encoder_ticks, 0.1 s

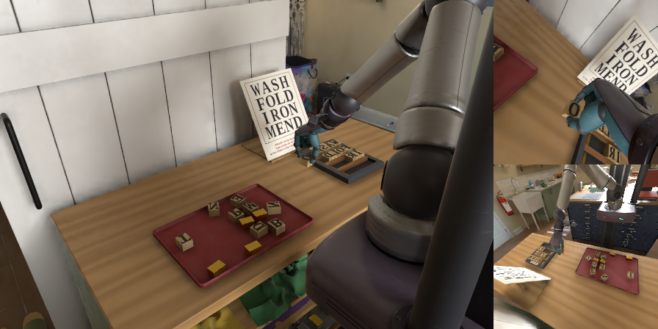R joints 64 49 35 101 5 10 -53, 527 -247 90, -1 0 -100, 100 6 0, 19, tips 15 23 124, 14 69 125, 7 45 62, -10 43 56, -22 42 51. Torso joints 747. Base. Camera -162 501 636, 70 -52 -49, -62 -79 -3
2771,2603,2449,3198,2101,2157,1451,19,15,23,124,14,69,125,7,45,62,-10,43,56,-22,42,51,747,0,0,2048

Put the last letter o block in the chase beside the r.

2833,2662,2445,3083,2104,2243,1384,3,16,38,120,16,54,121,7,44,63,-10,43,56,-22,42,51,748,0,0,2048
